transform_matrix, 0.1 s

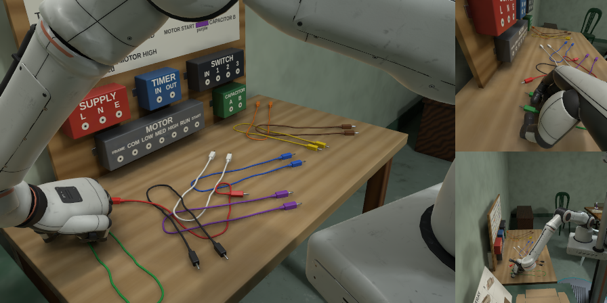R 577 446 8, 46 11 -88, 23 -97 0, 10, tips 25 44 155, 25 90 157, 8 62 105, -14 57 94, -30 55 84. Base. Camera -104 423 497, 79 -37 -48, -44 -90 -4
matrix: 0.856 0.226 0.465 0.577 0.200 -0.974 0.105 0.446 0.477 0.003 -0.879 0.008; gripper: 0.010; thumb: 0.025 0.044 0.155; index: 0.025 0.090 0.157; middle: 0.008 0.062 0.105; ring: -0.014 0.057 0.094; little: -0.030 0.055 0.084
base: 0.000 0.000 0.000

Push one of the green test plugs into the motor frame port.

matrix: 0.854 0.227 0.467 0.577 0.199 -0.974 0.109 0.450 0.480 0.000 -0.877 0.006; thumb: 0.025 0.043 0.155; index: 0.025 0.089 0.156; middle: 0.008 0.062 0.106
